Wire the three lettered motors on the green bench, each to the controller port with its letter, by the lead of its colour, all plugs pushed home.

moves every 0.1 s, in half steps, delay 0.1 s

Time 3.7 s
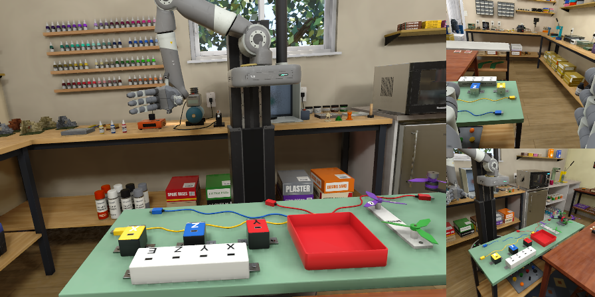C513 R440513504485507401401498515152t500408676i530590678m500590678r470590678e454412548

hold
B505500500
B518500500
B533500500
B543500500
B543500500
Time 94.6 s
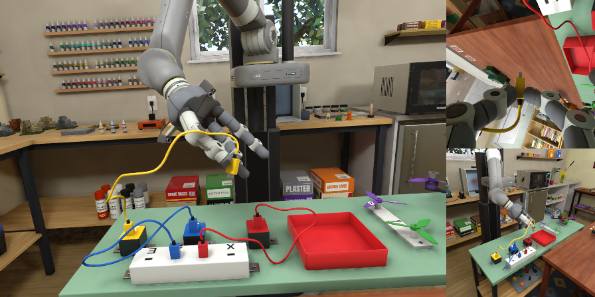C513 R501532369553564445542537583006t500484675i530594676m500513677r470594677e495411462

R503496495498442537500
R503496495499444539500
R503496495499444541500
R505498495497444542500
R505500495497444542500
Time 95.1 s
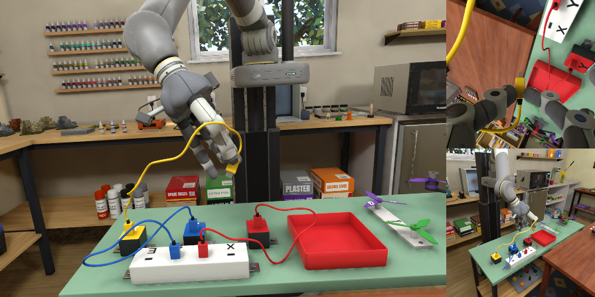C513 R502531369546585475471541586006t500484675i530594676m500513677r470594677e506412456

R505500497497444542500
R507502496497444542500
R507504496497444542500
R506504499497444540500
R508506498499444539500
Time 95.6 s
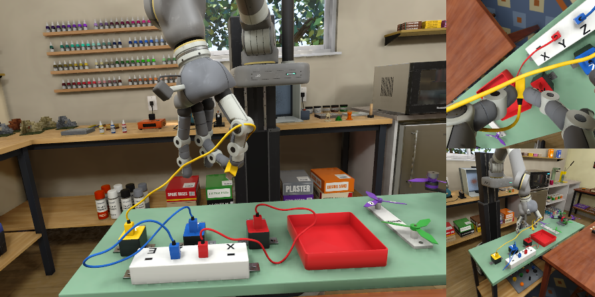C513 R502532368521597489422523558006t500484675i530594676m500513677r470594677e520411452

R508508498501442539500
R510510498502440536500
R508510500504440536500
R508512500506440536500
R508514500510440533500
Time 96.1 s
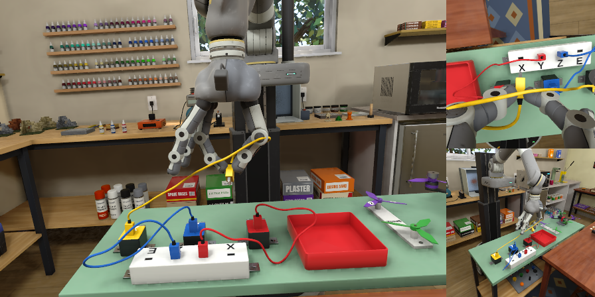C513 R502535368488599495401487500006t500484675i530594676m500513677r470594677e535410449

R510518500513440532500
R508518500516440533500
R506520501520440532500
R506522501526444531500
R506524499528446531500
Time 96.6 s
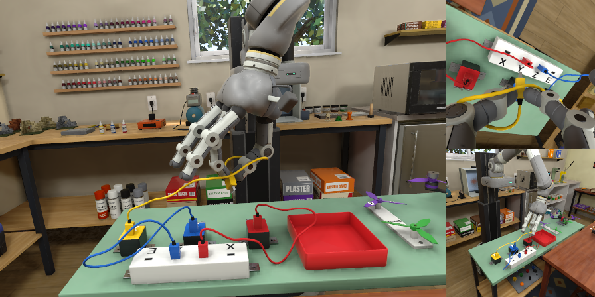C513 R503539368464593496421467448006t500484675i530594676m500513677r470594677e548416446

R504526499530448532500
R504530501534450533500
R506532499537452535500
R506536499539454536500
R504542501539458536500
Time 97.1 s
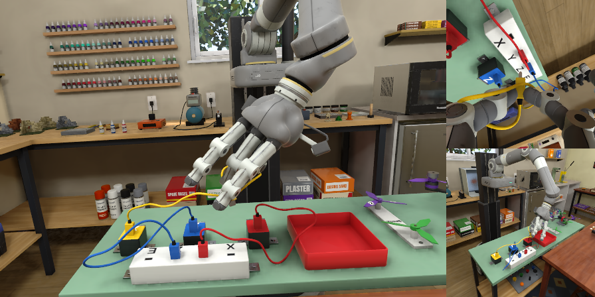C513 R504546367437578500467474409006t500484675i530594676m500513677r470594677e562433443

R504548501537462535500
R504554501529470530500
R502556502522478524500
R500550502513488513500t500521490m500468483
R500540500t500517493i500498501m500474488r500498500
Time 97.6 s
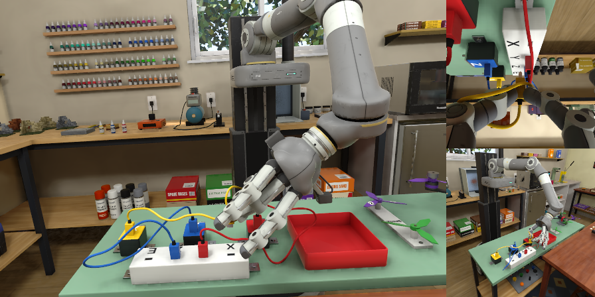C513 R504561367418558499500499400006t500484675i530594676m500513677r470594677e571456441

R500522498500498500500t500511496i500496502m500482493r500497501
Rt500510496i500498501m500484493r500498500
Rr500501500
Ri500502499m500483493
R500502500498500500500
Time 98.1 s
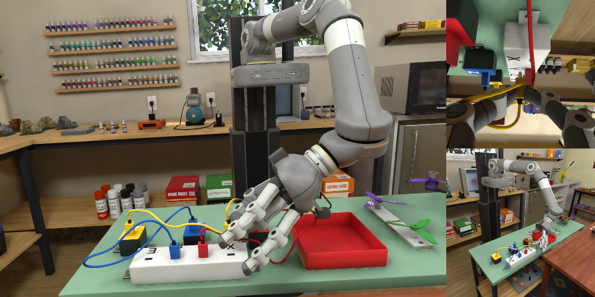C513 R504564367418558499501499400007t500483675i530592677m500514677r470593677e570459441

R499508496496500501500
R500514492494500501500
R500512484i500501500r500501499
R499504480
R499500486
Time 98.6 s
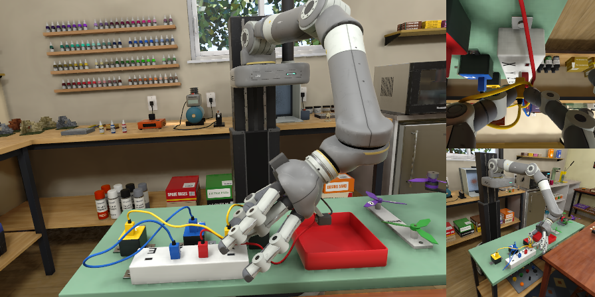C513 R504566364418557497501496400007t500483675i530594676m500514677r470593677e569463441

hold
R502506500
R502514500
R500516500
R500512500
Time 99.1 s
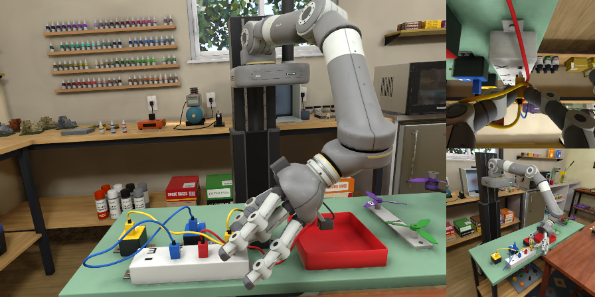C513 R504569363418557497501496400007t500483675i530594677m500514677r470594676e568466441

R500506500
R500506500
hold
Rt500514495m500479491
Rt500516493m500475488
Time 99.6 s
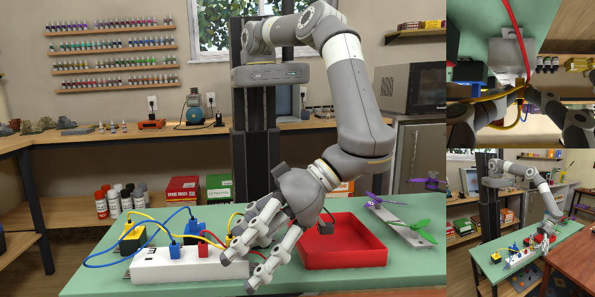C513 R505570363418557497501496400006t500484675i530594677m500514677r470594676e568467441

Rt500519492m500472486
Rt500522490m500467482
Rt500524488m500464479
R498506500t500524488
R498508500
R498510500
R498512500
R496514501
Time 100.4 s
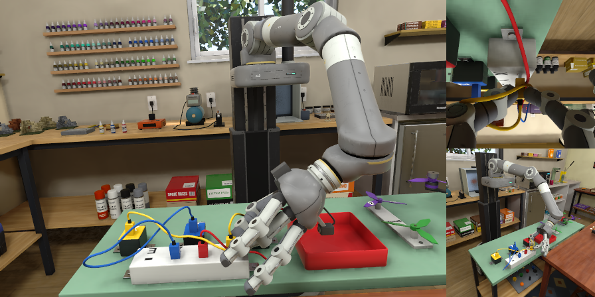C513 R505570363418557497501495400006t500484675i530594677m500514677r470594676e568468441

R494516501
R494520501
R493522504
R493524504
hold
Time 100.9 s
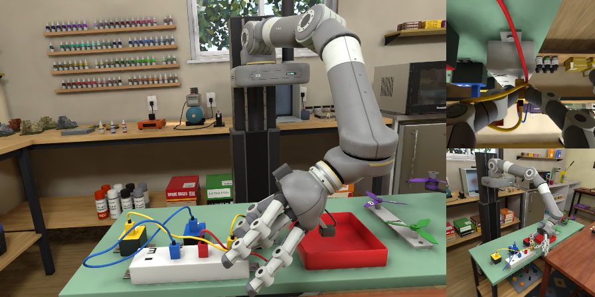C513 R505570363417556496501495400006t500485674i530594677m500514677r470594676e568470441

hold
R490526502
R490530502
hold
hold
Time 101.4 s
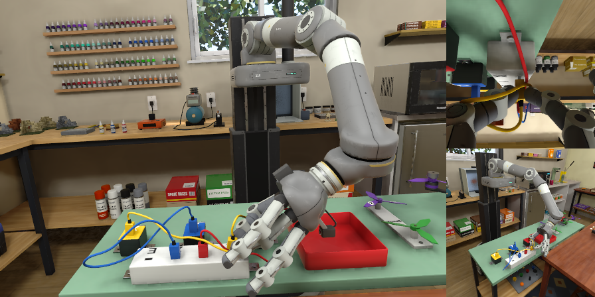C513 R505570363417556496501495400005t500485674i530594677m500514677r470594676e568470441

R490532502
R490536502
hold
hold
hold
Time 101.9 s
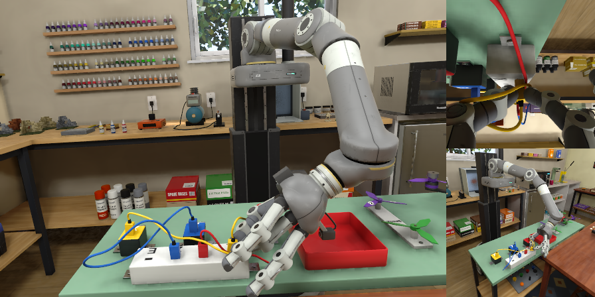C513 R505572363417556496501495400006t500484674i530594677m500513677r470594676e567471441

R492518502
R496510501
R498502500
R500496498
R500496498
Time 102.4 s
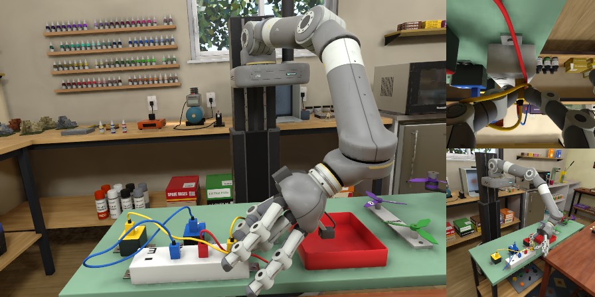C513 R505571363418557497501496400006t500484674i530594677m500513677r470594676e568470441

hold
hold
Rt500521490i500503498m500468482r500503499
Rt500509496i500515492m500484492r500513493
Rt500494500i500524485m500504499r500525485
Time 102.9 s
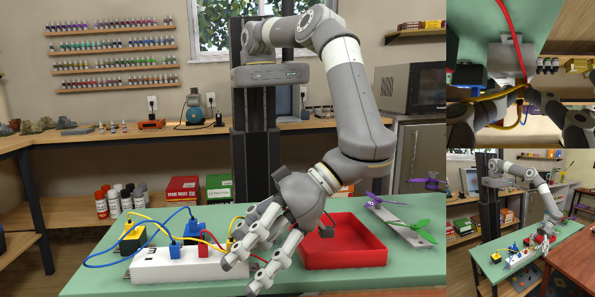C513 R505571363418557497501496400006t500484675i530598675m500513677r470598675e567469441

Rt500489501i500522486m500512501
R502498500t500489501i500516489m500513501r500515489
Rt500490501i500510492m500513502r500510492
Rt500492501i500506495m500510502
Rr500504497
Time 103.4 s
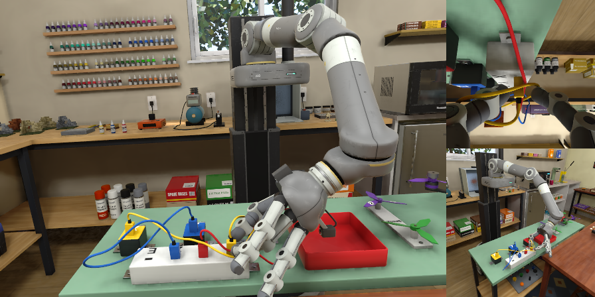C513 R505571362418557497501496400031t500472676i530622659m500526678r470623658e568469441

R496498501t500498500m500503500r500502499
R492492502t500505499i500502498m500494499r500498502
R488490503t500510497i500498501m500486496r500493506
R488488501t500515495i500495504m500480493e491482496
R490490500t500512496i500493506m500484494r500492506
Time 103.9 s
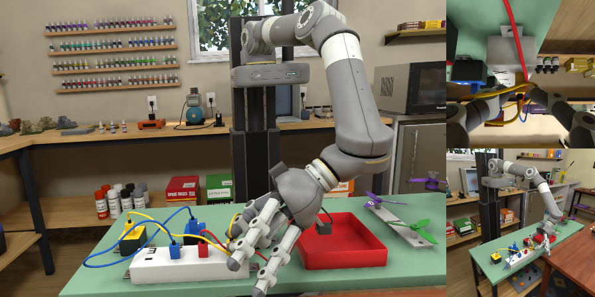C513 R503568363418557497501496400009t500480673i530615665m500512673r470619662e567466441

Rt500495502i500503497m500510503r500505495
Ri500507495m500517506r500507494
R502500500t500488504i500507494m500518506
Rt500494502i500508493m500509503
Rt500496501
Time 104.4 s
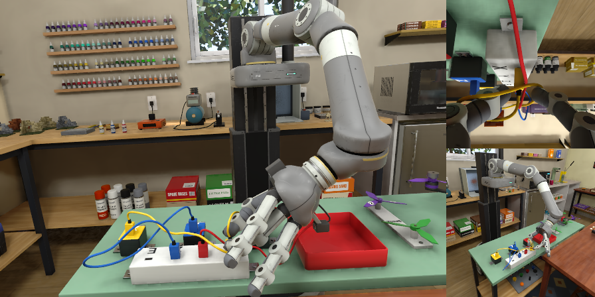C513 R502568363418557497501496400029t500473676i530621660m500526678r470625657e566465440

hold
Rt500505500m500495500
hold
Rm500494500
Rt500505500m500494500
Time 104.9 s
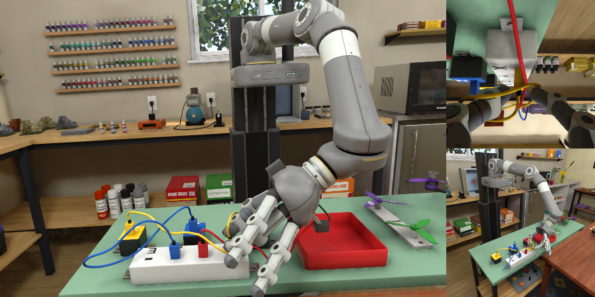C513 R502568363418557497501496400021t500477676i530624657m500521678r470625657e566465440

Rt500505500m500494500
Rt500505500m500494500
Rt500505500m500494500
Rt500502500m500494500
Rt500499500m500494500
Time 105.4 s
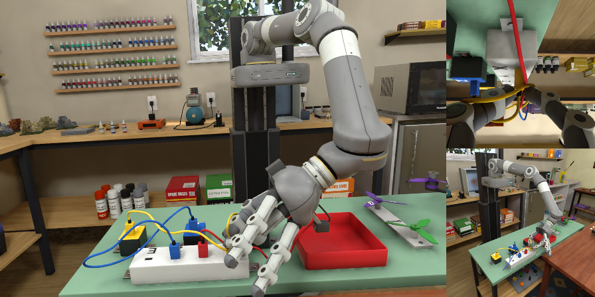C513 R502568363418557497501496400008t500481676i530625657m500513679r470625657e566465440

Rt500499500m500494500
Rt500506498i500499501m500492496r500499501
Rt500514495i500494505m500483491r500493506
Rt500516494i500493506m500480490
Rt500514495i500492506m500482491r500492506
Ri500492506r500492506
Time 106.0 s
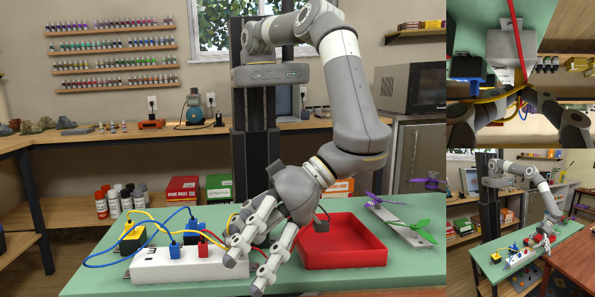C513 R502568363418557497501496400003t500483676i530619661m500510678r470619661e566465440

Ri500492506r500492506
Ri500492505r500492505
Ri500492505r500492505
Ri500492505r500492505
Ri500492505r500492505
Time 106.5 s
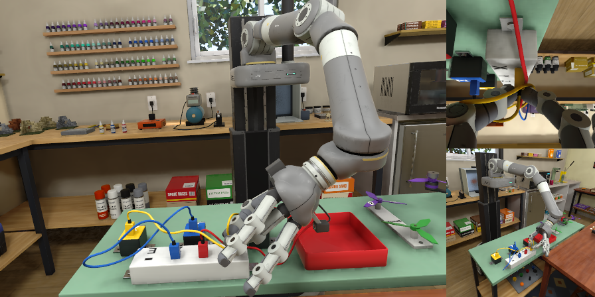C513 R502568363418557497501496400003t500484676i530607670m500510678r470607670e566465440

R500502500i500492505r500492505
Ri500491504r500492504
R500504500t500514494i500493503m500480490
Rt500516493i500495502m500476488
R500506500t500519491m500472485r500497501
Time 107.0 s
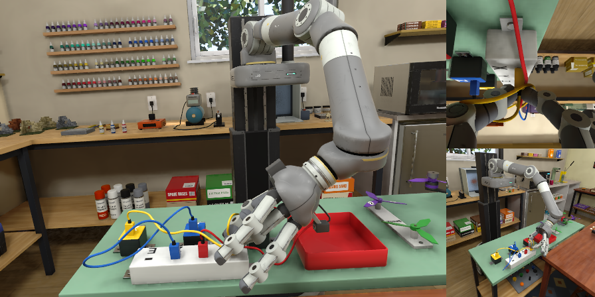C513 R502568363418557497501496400003t500484676i530596675m500510678r470597675e566466440

Rt500521490m500469482
R498508500t500523489m500466480
R498512500t500525487m500463477
R498516500
R498518502
